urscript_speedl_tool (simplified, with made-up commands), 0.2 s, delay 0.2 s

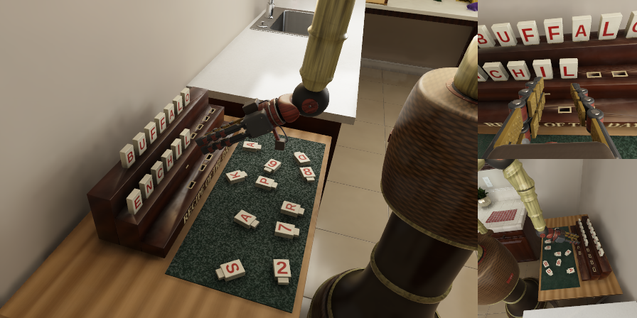R -49 509 762, -82 55 16, 24 7 97, 42. Camera 645, 3 60 80, 100 -5 0

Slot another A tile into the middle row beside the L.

speedl(in_tool([-0.131, -0.110, -0.025, -0.05, -1.15, 0.27]), a=5)
rq_move(174)
